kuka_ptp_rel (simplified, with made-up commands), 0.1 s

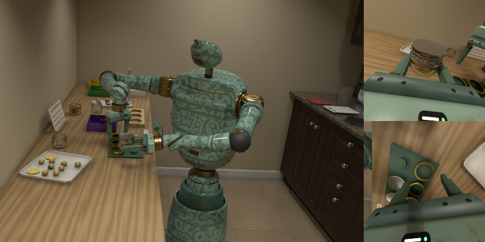R joints 104 60 -90 119 131 -113 21, 437 -265 975, 0 -1 -100, 97 -26 0, 80. L joints 90 18 -104 104 -10 -43 -64, 544 -126 994, 61 -78 -12, -78 -62 1, 63. Torso joints 279. Base. Camera 1626 759 1596, -82 -47 -32, -52 85 10

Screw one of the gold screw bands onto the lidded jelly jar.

R: PTP_REL {A1 -1.50, A2 0.29, A3 0.36, A4 0.30, A5 -1.42, A6 0.64, A7 -3.03}
L: GRIP(53.4)
